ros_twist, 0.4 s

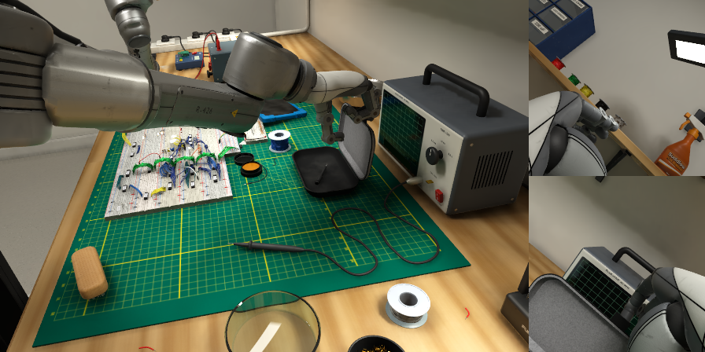R 809 -212 919, 37 6 -93, 91 14 38, 30, tips 14 19 122, 17 83 123, 7 47 80, -11 43 71. L 630 77 1206, 73 -68 10, -60 -71 -37, 104, tips 9 10 133, 25 -112 135, 7 -113 135, -11 -113 131. Camera 557 -792 1223, 12 84 -53, 98 -19 -8

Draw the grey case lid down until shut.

right_twist: {linear: {x: -0.131, y: 0.023, z: -0.041}, angular: {x: 0.00, y: -0.02, z: 0.00}}
right_gripper: {position: 0.030}
right_thumb: {thumb_x: 0.000, thumb_y: 0.000, thumb_z: 0.000}
right_index: {index_x: 0.000, index_y: 0.000, index_z: 0.000}
right_middle: {middle_x: 0.000, middle_y: 0.000, middle_z: 0.000}
right_ring: {ring_x: 0.000, ring_y: 0.000, ring_z: 0.000}
left_twist: {linear: {x: 0.000, y: 0.000, z: 0.000}, angular: {x: 0.00, y: 0.00, z: 0.00}}
left_gripper: {position: 0.104}
left_thumb: {thumb_x: 0.000, thumb_y: 0.000, thumb_z: 0.000}
left_index: {index_x: 0.000, index_y: 0.000, index_z: 0.000}
left_middle: {middle_x: 0.000, middle_y: 0.000, middle_z: 0.000}
left_ring: {ring_x: 0.000, ring_y: 0.000, ring_z: 0.000}
